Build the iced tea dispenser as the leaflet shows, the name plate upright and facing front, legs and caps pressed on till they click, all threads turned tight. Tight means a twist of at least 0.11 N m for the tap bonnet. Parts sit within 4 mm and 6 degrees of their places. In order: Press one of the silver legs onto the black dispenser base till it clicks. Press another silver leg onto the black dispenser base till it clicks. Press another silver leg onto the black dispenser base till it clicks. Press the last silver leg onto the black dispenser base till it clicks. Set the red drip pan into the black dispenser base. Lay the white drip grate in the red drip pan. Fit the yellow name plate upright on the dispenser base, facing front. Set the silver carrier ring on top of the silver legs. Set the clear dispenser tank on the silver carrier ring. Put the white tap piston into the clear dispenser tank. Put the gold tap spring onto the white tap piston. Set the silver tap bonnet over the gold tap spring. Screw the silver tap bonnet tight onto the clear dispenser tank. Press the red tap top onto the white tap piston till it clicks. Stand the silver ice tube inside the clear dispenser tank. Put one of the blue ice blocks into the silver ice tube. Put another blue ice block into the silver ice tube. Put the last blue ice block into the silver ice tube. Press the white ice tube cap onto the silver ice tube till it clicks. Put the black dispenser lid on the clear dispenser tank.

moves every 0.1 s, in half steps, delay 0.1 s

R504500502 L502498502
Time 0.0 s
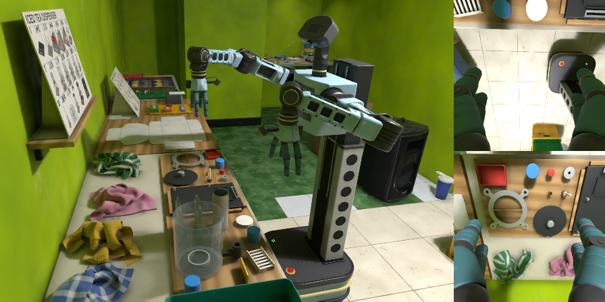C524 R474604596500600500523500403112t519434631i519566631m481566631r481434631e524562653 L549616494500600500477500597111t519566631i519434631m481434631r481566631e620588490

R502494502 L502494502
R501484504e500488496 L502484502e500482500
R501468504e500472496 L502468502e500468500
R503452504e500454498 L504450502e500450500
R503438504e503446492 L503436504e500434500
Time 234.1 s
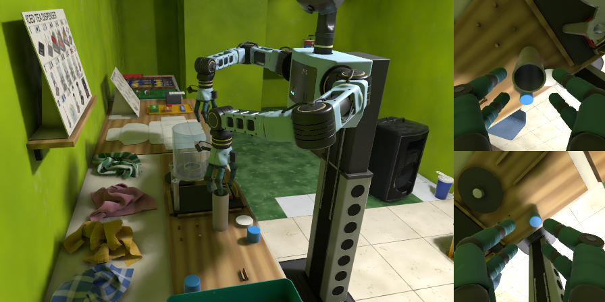C524 R480615602500600500546500589033t518475631i519524631m481524631r481476631e529554661 L498633486500600500547500588054t518535631i519465631m481465631r481535631e552564432

L502498498
hold
hold
hold
R508512497t500496500i500505500m500505500r500495500 L502514500
R515526494 L502530500
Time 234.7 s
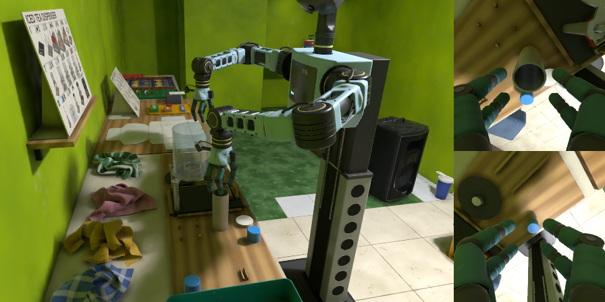C524 R477616606500600500547500588033t518475631i519524631m481524631r481476631e530555661 L498633486500600500547500588054t518535631i519465631m481465631r481535631e552564432

R527550491 L502542500
R536570486 L502542498
R548590484e498512502 L502530498
R555604481 Lt500494500i500506500m500506500r500494500
R561612479500500500500 L502506498500500500500t500488500i500512500m500512500r500488500
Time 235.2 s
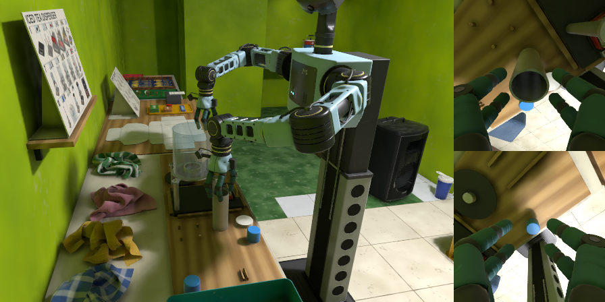C524 R481624604500600500547500588041t518472631i519529631m481528631r481472631e530557661 L498639486500600500547500588054t518535631i519465631m481465631r481535631e551566433

R561614479 L502504500t500488500i500512500m500512500r500488500
R559608481 Lt500497499i500505499m500505499r500496499
R553598482 Lt500494498i500511497m500511497r500490497
R542578485 Lt500488496i500520493m500520493r500480494
R531558490 L502498498t500485495i500524492m500524492r500476492
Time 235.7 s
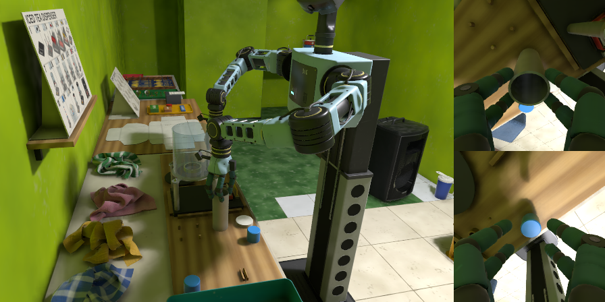C524 R493648600500600500547500588041t518472631i519529631m481529631r481471631e528561660 L498640486500600500547500588036t518526631i519474631m481474631r481526631e551567433

R521534495 L502484498i500523492
L502464498m500522492
L502434500e501468494
L502408500
L502382500
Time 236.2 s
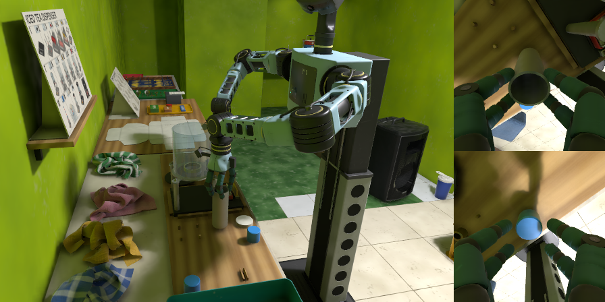C524 R497656599500600500547500588041t518472631i519529631m481529631r481471631e527564659 L498636486500600500547500588033t519524630i519475631m481476631r481525631e551565432

L502366500
L500358502
L498354502
L494352503
L491352505
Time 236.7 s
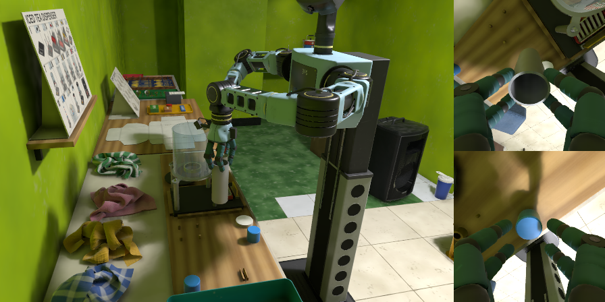C524 R497656599500600500547500588041t518472631i519529631m481529631r481471631e527564659 L498611486500600500547500588033t519524630i519475631m481476630r481525631e552555431

L485352506e481440522
L481354510e476436529
L470358512
L458364517e463430552
L436380526e457426569
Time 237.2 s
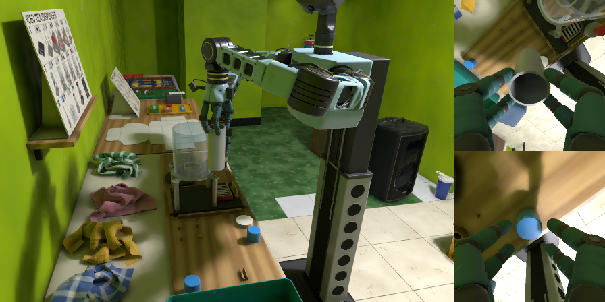C524 R497656599500600500547500588041t518472631i519529631m481529631r481471631e527564659 L494582487500600500547500588033t519524630i519475631m481476630r481525631e549544435

L419396536e451420591
L407418555e442432610
L408432575e438448625
L427448600e444466630
L451464617e452478627
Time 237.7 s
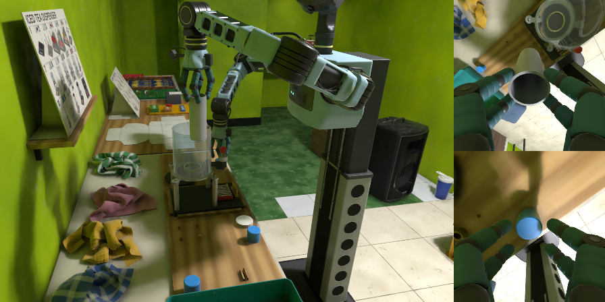C524 R497656599500600500547500588041t518472631i519529631m481529631r481471631e527564659 L479562495501600500547499588033t519524630i519475631m481476630r481525631e538530453

L476494626e462492610
L495528622
L504570601
L507604573
L507628545
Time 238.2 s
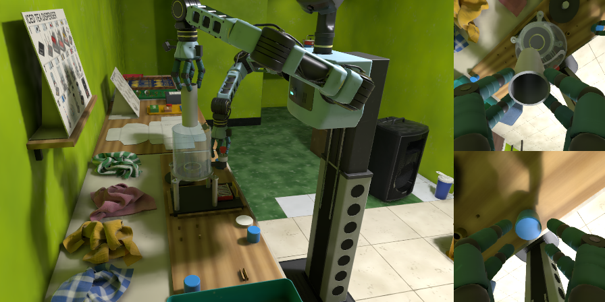C524 R497656599500600500547500588041t518472631i519529631m481529631r481471631e527564659 L472562519501600500547500588033t519524630i519475631m481476630r481525631e531528473

L505640527
L504636513
L505624507
L506598503
L506574501
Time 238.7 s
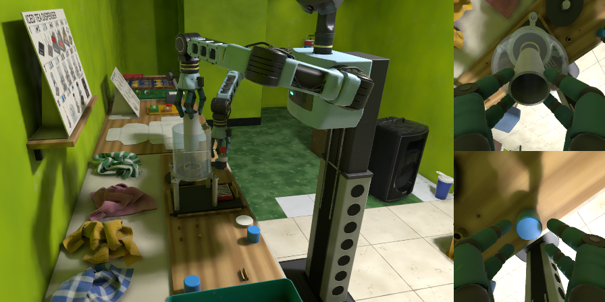C524 R497656599500600500547500588041t518472631i519529631m481529631r481471631e527564659 L472588525500600500547500588033t519524630i519475631m481476630r481525631e527539471

L504544499
hold
hold
hold
hold
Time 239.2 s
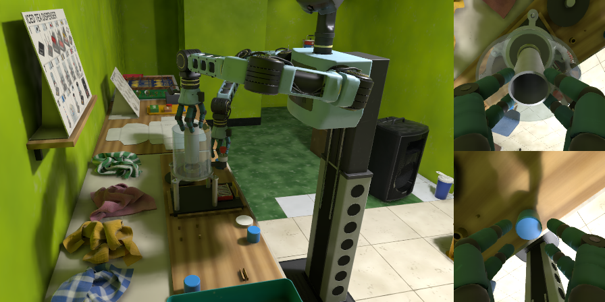C524 R497656599500600500547500588041t518472631i519529631m481529631r481471631e527564659 L473598525500600500547500588033t519524630i519475631m481476630r481525631e526543470

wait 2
R502498496
L502496496
Lt499487497i501523492m501522492r501478492
Li501523492m501522493r501477492
Li501523491m501522492r501477491
Lt499487496i501523492m501522492r501477492
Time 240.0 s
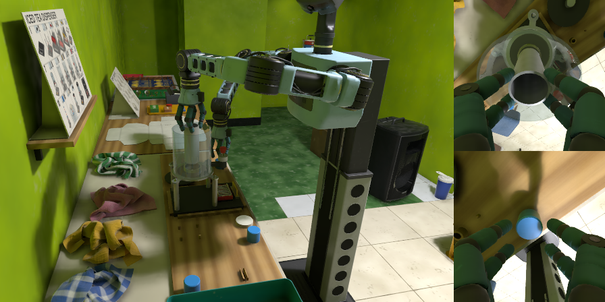C524 R497656599500600500547500588041t518472631i519529631m481529631r481471631e527564658 L472598525500600500547500588033t519525630i519475631m481476630r481525631e526543470

Li501523492m501522492r501477492
Li501523492m501522492r501477491
L504500499i501523492m501522492r501477491
L506506497i501523492m501522492r501477491
L506510497i501523492m501522492r501478492
L506512497i501523492m501522492r501478492
L504512499i501523492m501522492r501478492
L502512498i501523492m501522492r501478492
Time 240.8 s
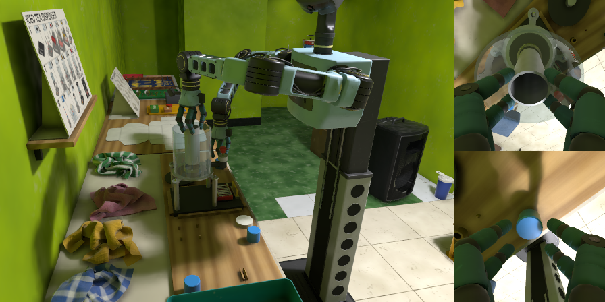C524 R497656599500600500547500588041t518472631i519529631m481529631r481471631e527564658 L473599525500600500547500588033t519525630i519475631m481476630r481524630e526544470

L502514498i501523492m501522492r501478492
L502514498i501523492m501522492r501478492
L504514499i501523492m501522492r501477492
L504512499i501523492m501522492r501477491
L504512499i502523492m502522492r502478491
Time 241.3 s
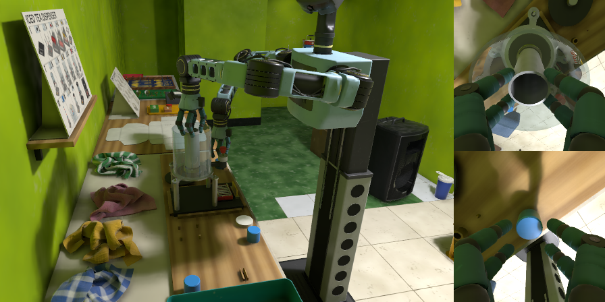C524 R497656599500600500547500588041t518472631i519529631m481529631r481471631e527564658 L473602525500600500547500588033t519525630i519475631m481476630r481524630e526545469

L504512499i502523492m502522492r502478491
L504514499i502523492m502522492r502478492
L502514498i502523492m502522492r502478492
L502510498i502523492m502522492r502478492
L502506498i502523492m502522492r502478492
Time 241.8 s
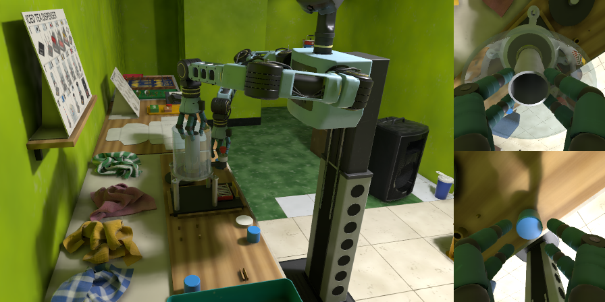C524 R497656599500600500547500588041t518472631i519529631m481529631r481471631e527564658 L473605525500600500547500588033t519525630i519475631m481476630r481524630e526547469

Li502523492m502522492r502478492
Li502523492m502522492r502478492
L502498498i502523492m502522492r502478492
Li502523492m502522492r502478492
Li502523492m502522492r502478492
Li502523492m502522492r502478492
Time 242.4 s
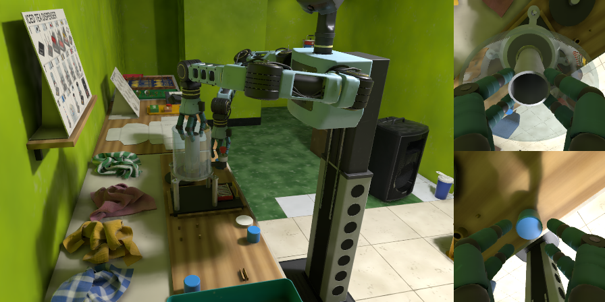C524 R497656599500600500547500588041t518472631i519529631m481529631r481471631e526564658 L473606525500600500547500588033t519524630i519475631m481476630r481524630e526547469

Li502523492m502522492r502478492
Li502523492m502522492r502478492
R502502498 Lt499492498i501515496m501515496r501485496
R502516498 Lt500498499i500504499m500503499r500496499
R502532498 Lt500501500i500498500m500498500r500501500
R502540498 L502496498t500503500i500497500m500497500r500503500
R502540498 L502492498t500504500i500496500m500496500r500504500
L504478499
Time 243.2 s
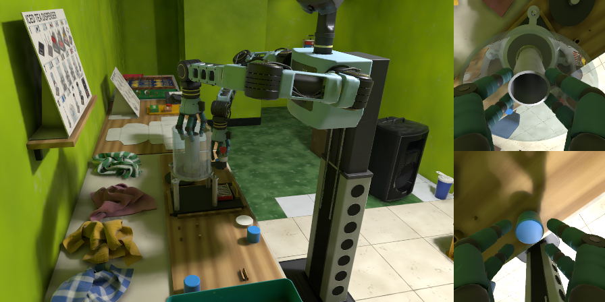C524 R497660598500600500547500588041t518472631i519529631m481529631r481471631e525565657 L473606525500600500547500588038t519527630i519472631m481473631r481527631e526547469

R504514499t500509500i500491500m500491500r500508500 L504458499
R504506500t500513500i500487500m500488500r500512500 L504430499t500501500m500498500r500502500
Rt500512500i500487500m500488500r500512500 L511410495t500502500i500499500m500498500
Rt501503500i500494500m500498500r500505500 L534402486i500499500
R502500498t500504498i500496498m500496498r500502499 L562416473t500499500i500502500m500502500r500498500
